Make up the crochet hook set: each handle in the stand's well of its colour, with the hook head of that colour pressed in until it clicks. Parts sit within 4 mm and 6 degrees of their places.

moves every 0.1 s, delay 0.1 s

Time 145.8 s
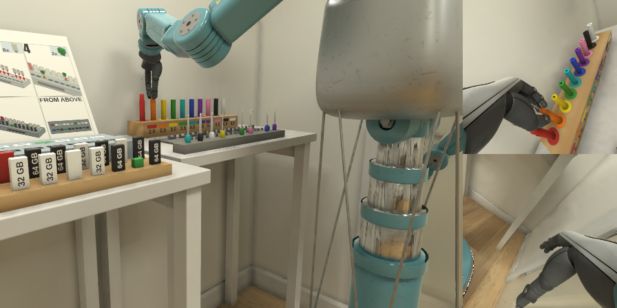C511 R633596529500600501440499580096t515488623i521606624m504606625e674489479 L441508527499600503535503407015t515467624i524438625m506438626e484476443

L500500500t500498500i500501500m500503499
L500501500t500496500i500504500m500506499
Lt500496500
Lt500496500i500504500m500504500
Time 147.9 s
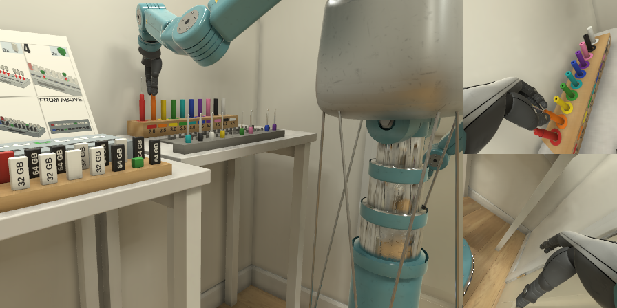C511 R633596529500600501440499580096t515488623i521606624m504606625e674489479 L441503527499600503534503406011t515466624i523439625m507440625e483475443

L516467487499504500500t500504500
L528482478499504500500i500499500
L536499472499504500500
L538509470500504499500t500501500e512518466
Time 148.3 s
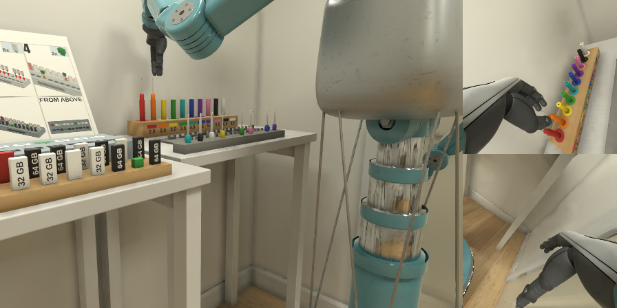C511 R633597529500600500440499580096t515488623i521606624m504606625e674489479 L447490522499600502528502404021t515471624i523435625m507435625e480473439

L538515470500504499500
L539516470499504499500
L539516470499504499500
L539516470499504499500
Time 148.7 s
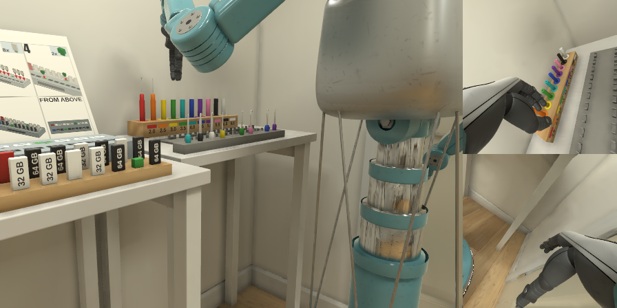C511 R633596529500600501440499580096t515488623i521606624m504606625e674489479 L461494511499600502524503403022t515471624i523435625m507435625e486480424

L538516471499504499500
L538517471499504499500
L537519471499504499500e526507465
L536521472499504500500
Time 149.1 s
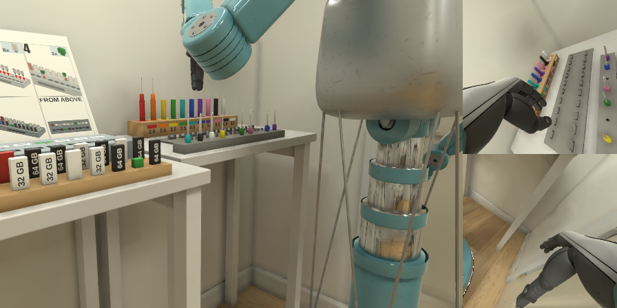C511 R633596529500600501440499580096t515488623i521606624m504606625e674489479 L479501497499600501517502402022t515472624i523435625m507435625e494483408

L531520477499504500500
L525517481499505499500
L516513487499504499500
L509509493500504500500
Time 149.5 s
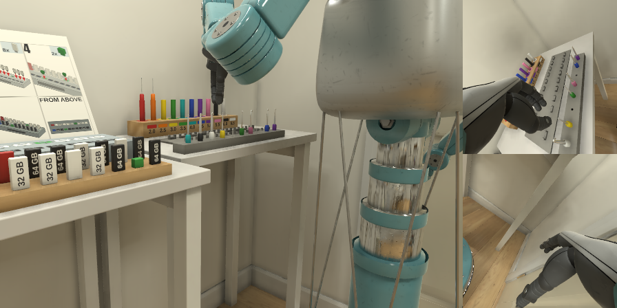C511 R633596529500600501440499580096t515488623i521606624m504606625e674489479 L492509487499600501511501401022t515472624i523435625m507435625e504484395

L504505498
L501502499
hold
hold
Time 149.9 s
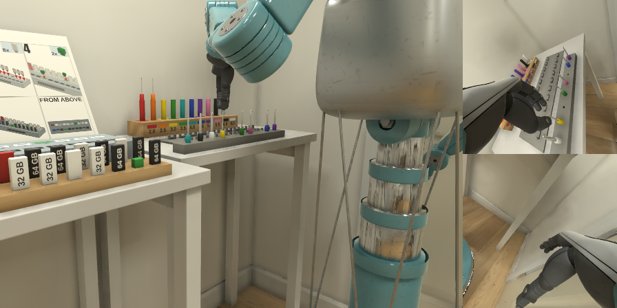C511 R633596529500600501440499580096t515488623i521606624m504606625e674489479 L494512485499600501508501400022t515472624i523435625m507435625e506483393

hold
L500516498499500499500
L499532497
L500538497
L500533499
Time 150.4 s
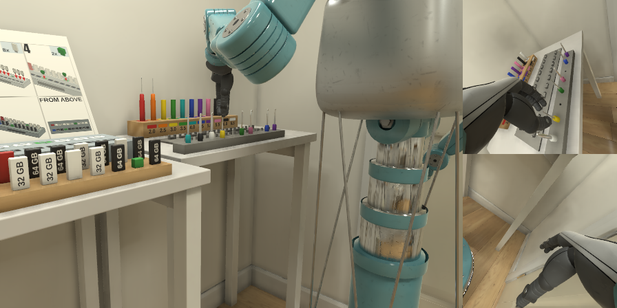C511 R633596529500600501440499580096t515488623i521606624m504606625e674489479 L494518484501600500508500400022t515472624i523435625m507435625e508484392

L501524500
L500514500
L500506500
hold
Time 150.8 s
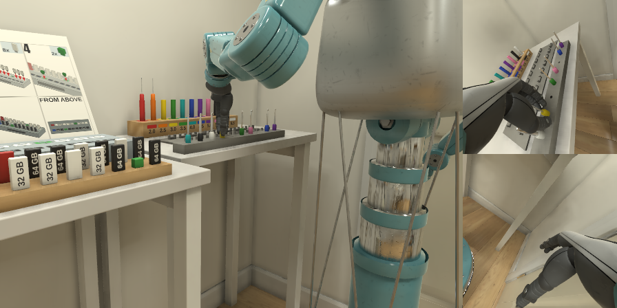C511 R633596529500600501440499580096t515488623i521606624m504606625e674489479 L494528484500600500508500400022t515472624i523435625m507435625e512486391

L500500500
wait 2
Lt500495500i500504500m500505500
hold
Li500504500m500505500
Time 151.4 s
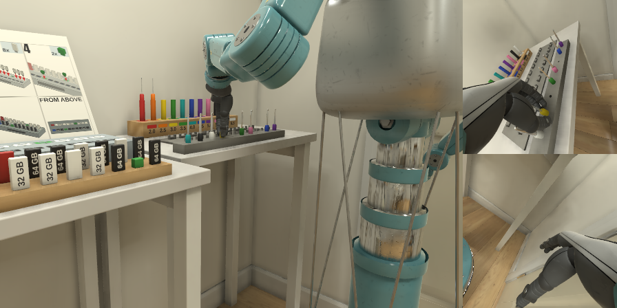C511 R633596529500600501440499580096t515488623i521606624m504606625e674489479 L494529484500600500508500400018t515470624i523436625m507437625e512486391

Lt500496500i500504500m500505500
Lt500496500i500504500m500505500
Lt500496500i500504500
Lt500499499i500501500m500501499
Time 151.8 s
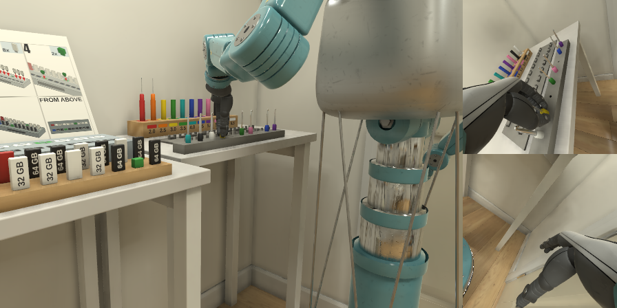C511 R633596529500600501440499580096t515488623i521606624m504606625e674489479 L494529484500600500508500400009t515465624i523441625m507442626e512486391

Lt500495498i500501499m499503498
Lt500491497i499503499m499505498
hold
L500496500i499503499m500505498
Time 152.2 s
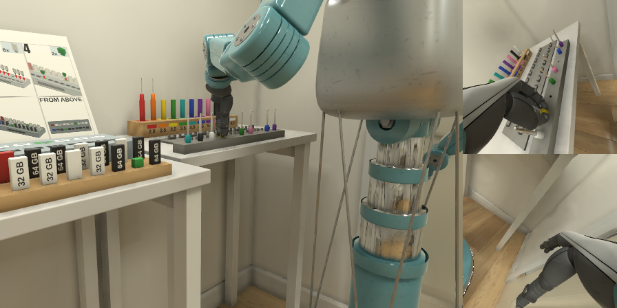C511 R633596529500600501440499580096t515488623i521606624m504606625e674489479 L494529484500600500508500400006t516463624i523442625m506443625e512486391

L500488500i500504499
L499477504m500505498e493501506
L499467510500498500500e489504514
L497463521500495500500e483507527
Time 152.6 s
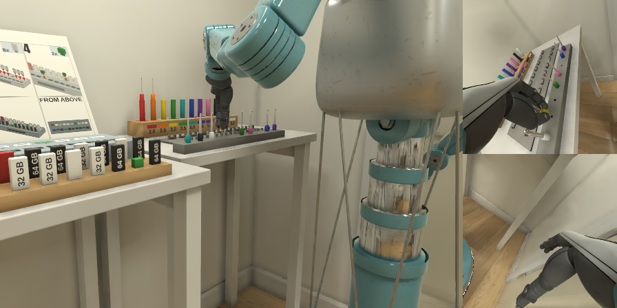C511 R633596529500600501440499580096t515488623i521606624m504606625e674489479 L494522485500600500508500400005t516463624i524443625m506443625e511485392

L492466533500494500500e478509541
L485473539500495500500e477508549
L476479539500495500500
L468483536501495500500
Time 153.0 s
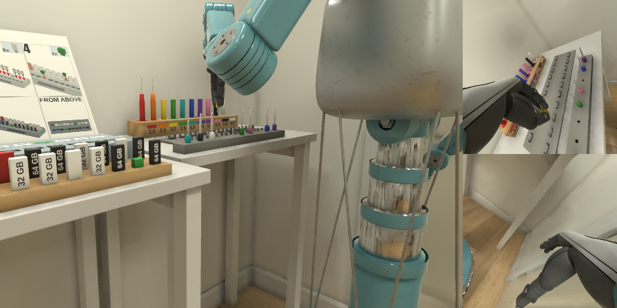C511 R633596529500600501440499580096t515488623i521606624m504606625e674489479 L489509498500600500516500401005t516463624i524443625m506443625e503489407

L463485533501495500500
L460487531501495501500t499492497i499504498m500505497
L460488531501495501500t500490497m500506497
L460488531501495501500t500489496i499505498m500507497
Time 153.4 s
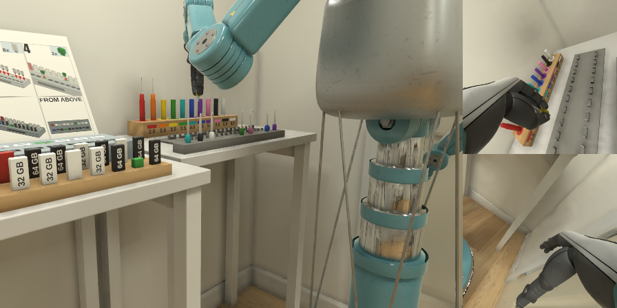C511 R633596529500600501440499580096t515488623i521606624m504606625e674489479 L474503512500600501523501403005t516463624i524443625m506443625e494487424

L459488531501495500500t500488496
L460490532501495501500m499507497
L460491532501495501500
L464495529501495501500
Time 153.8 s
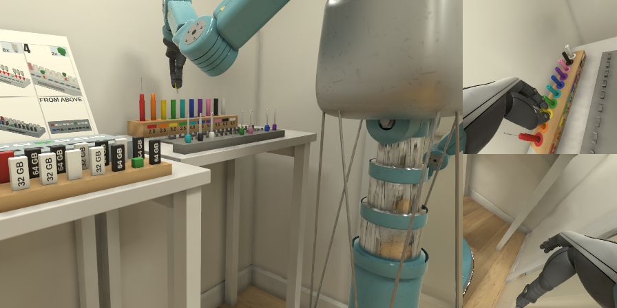C511 R633596529500600501440499580096t515488623i521606624m504606625e674489479 L457499526500600501530501405004t516463624i524443625m507443625e487481439

L472501523501495501500
L482507515501496501500
L492511507
L498512502t499491497m500506497
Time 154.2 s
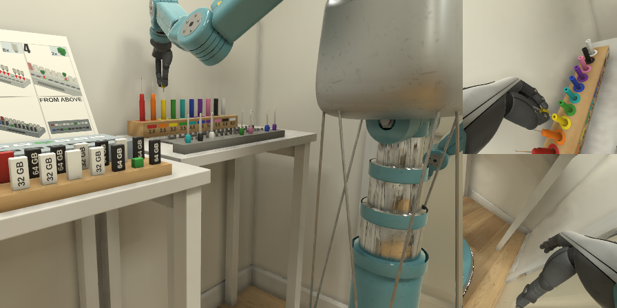C511 R633596529500600501440499580096t515488623i521606624m504606625e674489479 L447499534500600502536502407004t516462623i524443625m506444625e485475450

L500510499t499493498i499503499m500505498
L500506499
hold
L500501500
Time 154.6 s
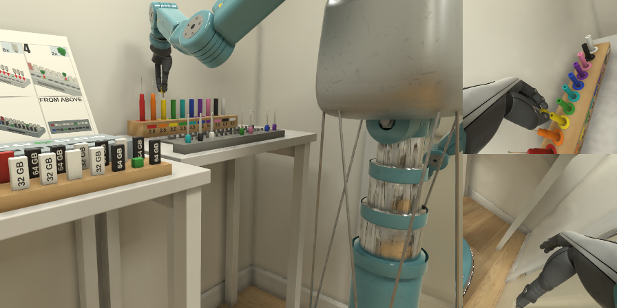C511 R633596529500600501440499580096t515488623i521606624m504606625e674489479 L447503534499600502536502407005t516463624i524443625m506443625e486476450

hold
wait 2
L500501501
L500502501
L500504501
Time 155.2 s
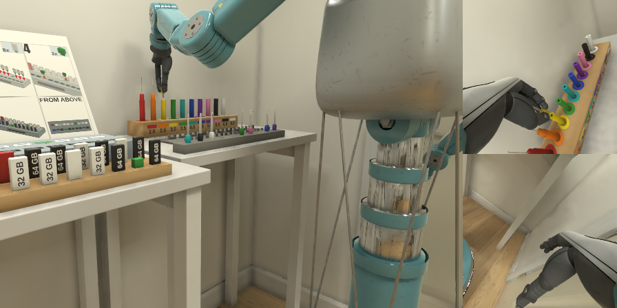C511 R633596529500600501440499580096t515488623i521606624m504606625e674489479 L447503535499600502536502407005t516463624i524443625m506443625e486476450

L500505500
L501506500
L500505500
L500503500
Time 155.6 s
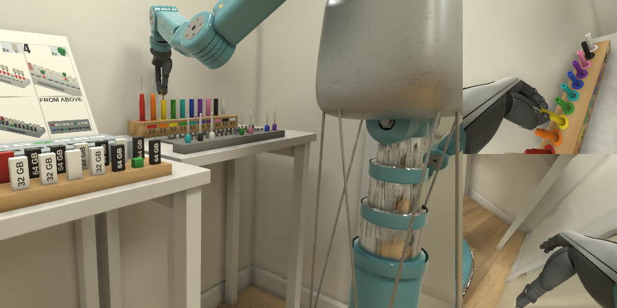C511 R633596529500600501440499580096t515488623i521606624m504606625e674489479 L447505535499600502536502407005t515463624i524443625m506443625e487477450

hold
hold
L500504500t499494498i499502499m500504498
L500507500t500498500i500501500m500501500
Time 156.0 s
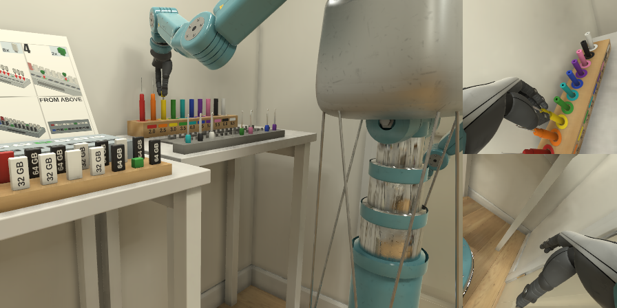C511 R633596529500600501440499580096t515488623i521606624m504606625e674489479 L447506535499600502536502407005t515463624i524443625m506443625e487477450

Lt500501500i500499500m500499500
Lt500501500i500499500m500499500
L501494500t500502500i500498500m500498500
L501489499i500498500
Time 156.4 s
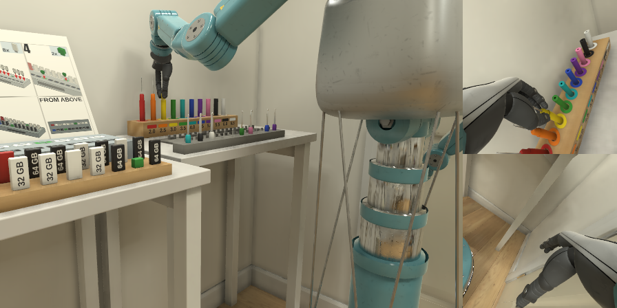C511 R633596529500600501440499580096t515488623i521606624m504606625e674489479 L447507535499600502536502407008t516465624i524442625m506442626e487477450

L500490499
Lm500499500
Lt500501500m500498499
Li500499500
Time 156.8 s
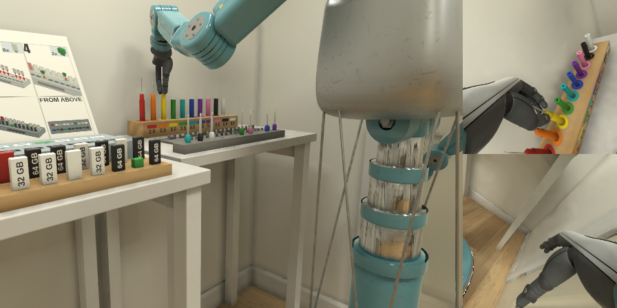C511 R633596529500600501440499580096t515488623i521606624m504606625e674489479 L447504534499600502536502407010t515466624i524440625m507441626e486477450

hold
Lt500496500i500502500m500504500
L500501500i500503500
Lt500496500m500504500
Lt500496500i500504500m500505500
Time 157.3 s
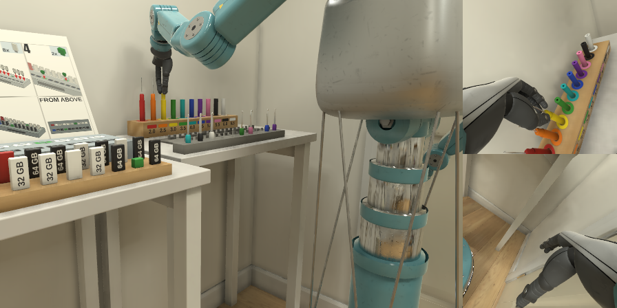C511 R633596529500600501440499580096t515488623i521606624m504606625e674489479 L447504534499600502536502407009t515465624i524440625m507441625e486477450

L500503500t500496500m500505500
L501511499t500496500i500504500m500505500
L501516498t499500500i500501500m500501500
L501515498t500494498i499502499m500502499
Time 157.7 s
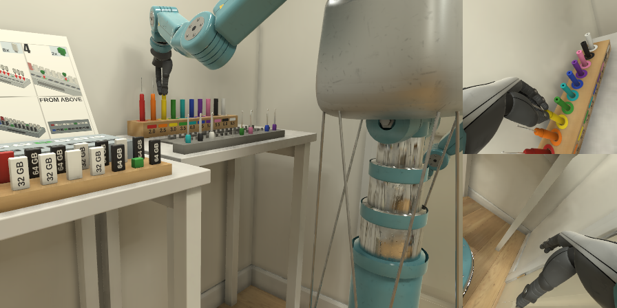C511 R633596529500600501440499580096t515488623i521606624m504606625e674489479 L447505535499600503536503407000t516461625i524445625m507447625e487477449

L501512499
L500503500
L500497500
L500496501
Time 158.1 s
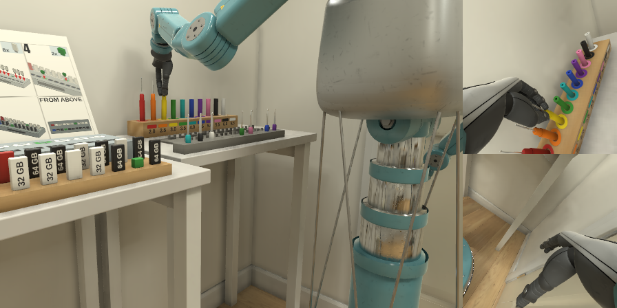C511 R633597529500600501440499580096t515488623i521606624m504606625e674489479 L447506534499600503536503407000t515461624i524444625m507447625e487477449

Li499503499m499503498
hold
Lm500502499
Lt501495498i500503499
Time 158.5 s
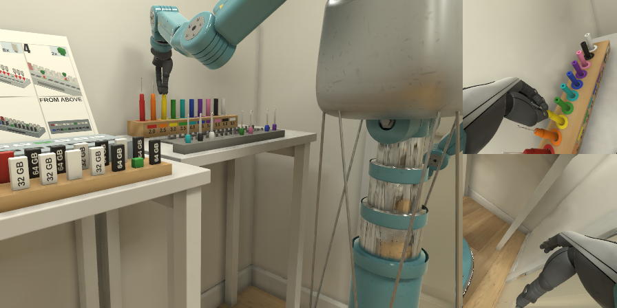C511 R633596529500600501440499580096t515488623i521606624m504606625e674489479 L447505535499600502536502407000t515458624i523445625m506448624e486477450

Lt500497499i500501500m500501500
L500501500t500500501i499500500m499500500
Lt500502500i500499500m499499499
L500502500t500502500i500498500m500498500
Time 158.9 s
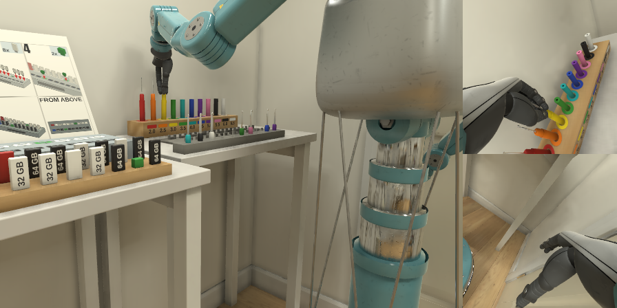C511 R633596529500600501440499580096t515488623i521606624m504606625e674489479 L447505535499600502536502407000t515458624i523445625m506448625e487477450

L500504499t500503500i500497500m500497500
L500508499t500504500i500496500m500497500
L500509500t500507500i500493500m500492500
L500508500i501492501m501491502
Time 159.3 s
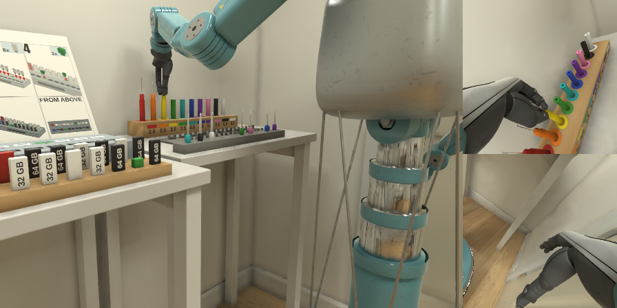C511 R633596529500600501440499580096t515488623i521606624m504606625e674489479 L447506535499600503536503407001t515461624i523443624m506446624e487477450

Lt501506501i501493501m501490503
Lt500503501i501498501m501497502
Li500503500m500501500
Lt500498500i500501500
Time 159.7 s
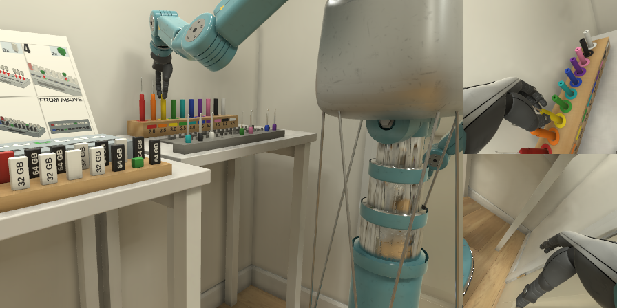C511 R633596529500600501440499580096t515488623i521606624m504606625e674489479 L447508535499600502536502407017t515468624i524434626m506437626e487478449

L500500500t500494500i500506500m500506500
L500501500i500505500m500505500
Li500506500m500505500
Lt500498499i499501499m500502499
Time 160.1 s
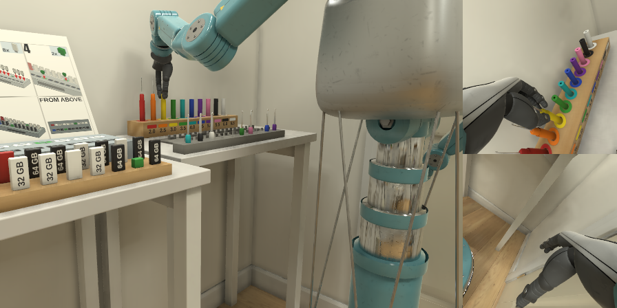C511 R633596529500600501440499580096t515488623i521606624m504606625e674489479 L447508535499600502536502407009t515464625i524440626m507441626e487478449

L500499500t501493497i499502499m500504498
L500497500t501488495i499504498m499506496
L500496500t501486495i499505498m499507496
L500497500i499505498
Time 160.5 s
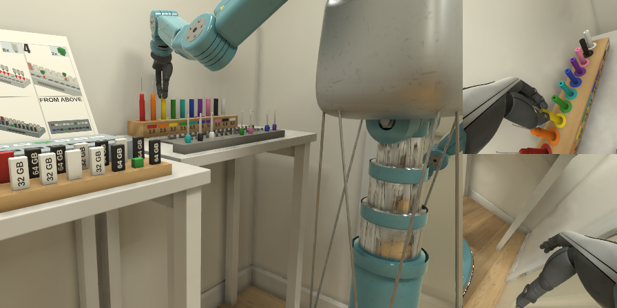C511 R633596529500600501440499580096t515488623i521606624m504606625e674489479 L447507535499600502536502407005t516463624i523442625m506442625e487478449

Lt500489496
Lt500493498i500503499m500504498
Lt499493498
hold
